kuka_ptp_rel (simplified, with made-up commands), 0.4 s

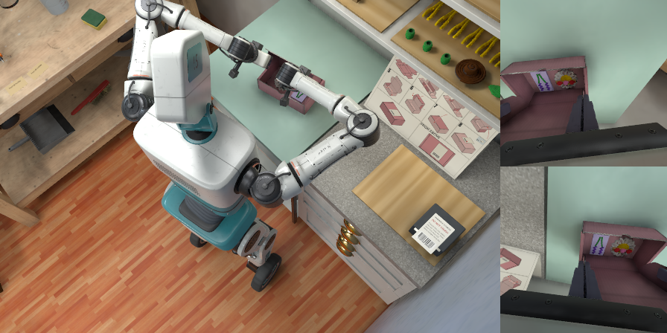R joints 101 28 -102 111 -114 78 91, 520 -78 131, 51 0 -86, 5 100 2, 2. L joints 116 30 -119 115 -108 64 93, 519 113 130, 50 0 -86, -4 100 -3, 2. Torso joints 396. Base. Camera -258 -545 1530, 26 30 -92, 58 -81 -10

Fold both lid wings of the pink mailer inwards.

R: PTP_REL {A1 -6.31, A2 -2.73, A3 -13.01, A4 12.53, A5 -36.21, A6 7.48, A7 20.59}
R: GRIP(0.4)
L: PTP_REL {A1 -7.84, A2 -4.12, A3 -10.42, A4 12.59, A5 -40.23, A6 11.77, A7 27.49}
L: GRIP(0.0)
SET_torso({t1 1.5})
